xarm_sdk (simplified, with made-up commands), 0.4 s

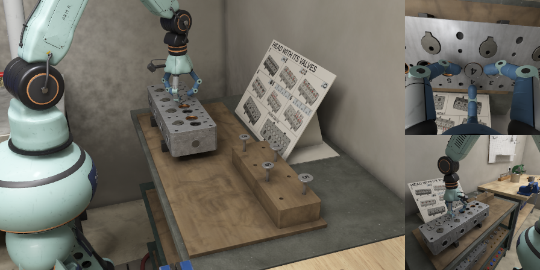R 404 198 137, -1 0 -100, 42 91 0, 46, tips 0 -31 133, 27 15 133, -27 15 133. Base. Camera 147 -1128 681, 21 86 -45, 97 -26 -4
arm.set_servo_cartesian([404.4, 198.0, 136.5, -179.8, -0.5, 155.1])
arm.set_gripper_position(275)
arm.move_thumb(0.0, -31.1, 132.5)
arm.move_index(26.6, 15.3, 132.7)
arm.move_middle(-26.9, 15.5, 132.7)
base.move(0.0, 0.0, 0.0)

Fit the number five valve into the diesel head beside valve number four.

arm.set_servo_cartesian([428.6, 130.1, 167.3, -179.9, -0.4, 154.6])
arm.set_gripper_position(281)
arm.move_thumb(0.0, -31.9, 132.9)
arm.move_index(27.3, 15.6, 132.8)
arm.move_middle(-27.6, 15.8, 132.8)
base.move(-0.2, 0.0, 0.0)
